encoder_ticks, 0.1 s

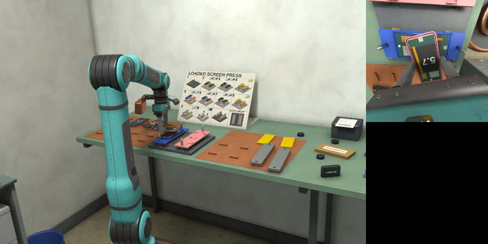R joints 0 -5 116 0 69 -87, 586 -4 77, -1 0 -100, -100 7 1, 64. Base. Camera -1101 -532 683, 92 23 -32, 22 -97 -7
2054,1993,3364,2049,2837,1064,64,0,0,2048

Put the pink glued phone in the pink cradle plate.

2072,1988,3370,2044,2834,1174,59,0,0,2048
